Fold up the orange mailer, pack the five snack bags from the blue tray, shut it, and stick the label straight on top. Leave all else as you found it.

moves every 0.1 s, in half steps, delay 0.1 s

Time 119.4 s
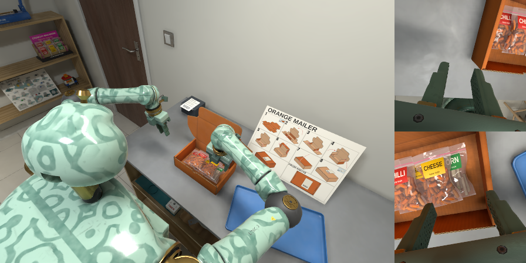C546 R528679372503599515579507439066e561628300 L463669410522597495576479438030e379620405

R563462400505498515500
R555466410506498513500
R543472431504498511500
R526482456
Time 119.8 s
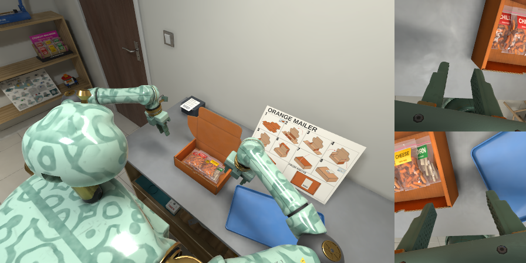C546 R541670352493598520579518441066e571626274 L463669410523597495576479438030e379620405

R512494480499500504500
R503498494
hold
hold
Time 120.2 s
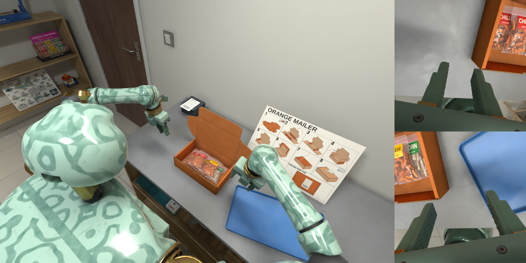C546 R545668346490597521578521441066e573625266 L463669410522597495576479438030e379620405

hold
hold
L498498498
hold
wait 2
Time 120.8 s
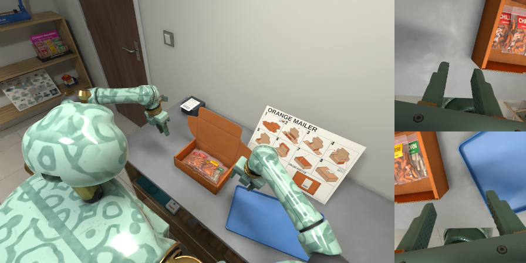C546 R545668346490597521578521441066e573625266 L463669410522597495576479438030e378620405

R500492512499520514482 L504478513506522491510
R501484527499544528500 L507454528511548482500
R503478539501564541500 L509434540514568476500
R504474545501578551500 L509424548518582471500
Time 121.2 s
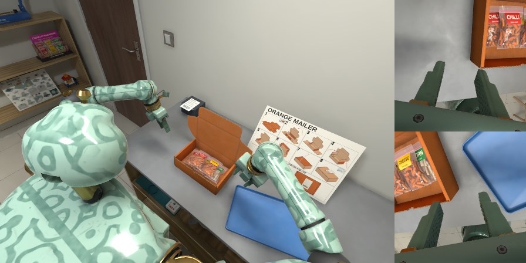C546 R545666350481595524561530426048e573625267 L464663414529595494558477421040e377620405

R505470550500584555500 L513418551520588467500
R505470550500584555500 L517422554522590467500
R503470551500584555500 L539446554520590469500
R505470552500584557500 L566478553518588471500
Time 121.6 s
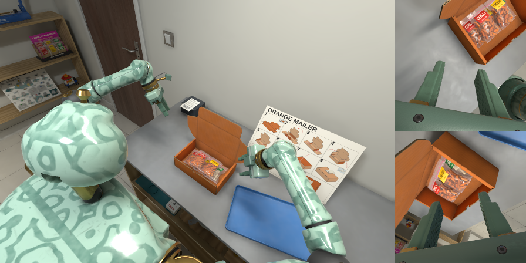C546 R546661360465584541494541409048e573625267 L467647425544588482494483402040e379620405

R509468552501582561500 L591518547515578474500
R513462553504572566500 L601550537512564478500
R519452552514544578500 L588574506508540487500
R527442552527512586500 L566580482505518495500
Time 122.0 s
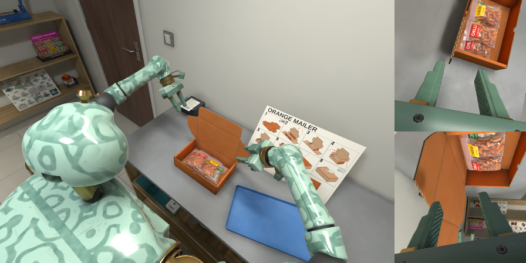C546 R548653371458566563433524430048e573627265 L485652434545582465442496418040e405624407

R530436548539484586500e474596556 L540560479
R524438547546470580500e451612601 L521536487
R492458553540472558500e439596613 L507516495
R457476559526482535500e439564601
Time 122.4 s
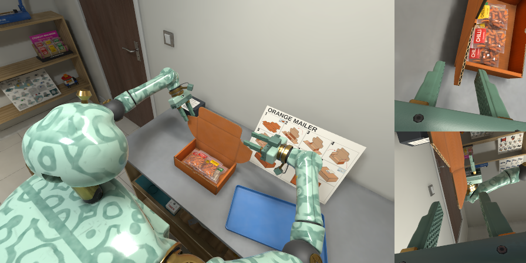C546 R553641382426513566434502425048e567643277 L493663430545582464439498421040e413630405

R451488546513492517500e456538565
R465494526e474520532 L498498498
R484498509
hold
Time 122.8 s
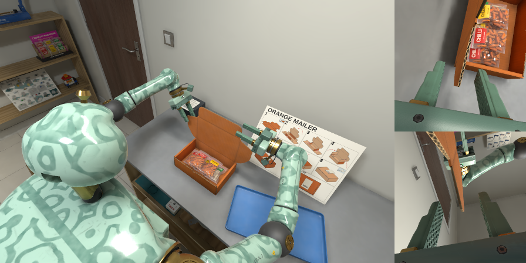C546 R545639390422500562438501422048e558652292 L493663430545582464439498421040e413630405

R498500500500500500500
hold
R498498498500500500460 L500498498500500498460
R500498498500500500460
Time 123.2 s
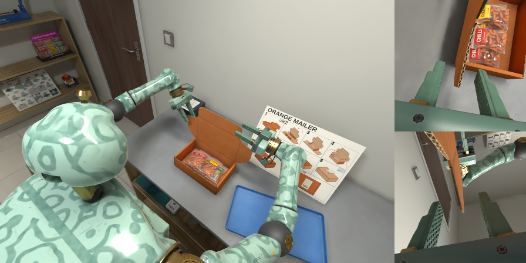C546 R545639391422500562438501422048e558653292 L493663430545582464439498421040e413630405

R500498500500500500460 L498498500
R498498500500500500488
hold
hold
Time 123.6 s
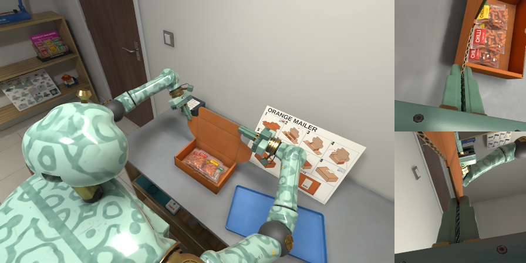C546 R545639391422500562438501422002e558653292 L493663430545582464439499421002e413631405

R498500498505500497500
R494500491521500484500e487524502
R487502481540500469500e475544502
R480510474562500452500e470554495
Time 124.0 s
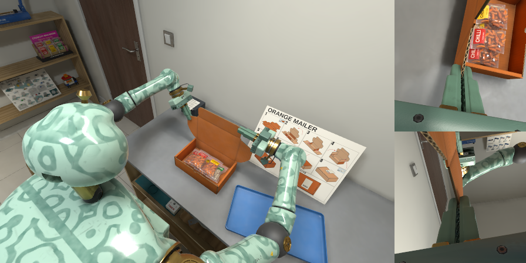C546 R544639390422500562438514422002e557654292 L493663430545582464439499421002e413631405

R477516469578500441500
R477524469583500436500 L498498498500500502500
R480530474585498436500
R485534481585498434500
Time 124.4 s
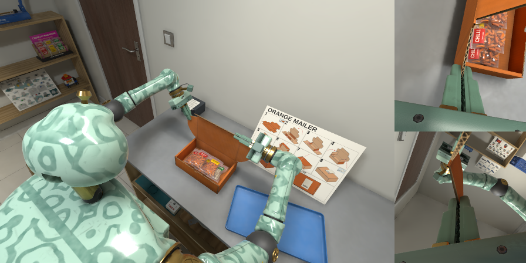C546 R539643384422500562457573447002e551666289 L493663430545582465439500421002e413631405

R488538486583500434500
R493540493583502434500e457532513
R498540498585502434500e458526521
R503540507585502434500e463516526
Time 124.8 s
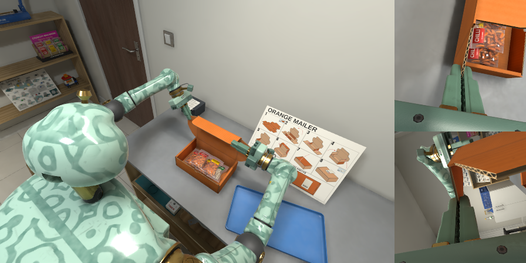C546 R538652381421500561501600502002e543673290 L493663430546582465439500421002e413631405

R508538512585502434500e468506531 L498502500
R515532519585504434500
R516528521583504436500
R516520521571504446500
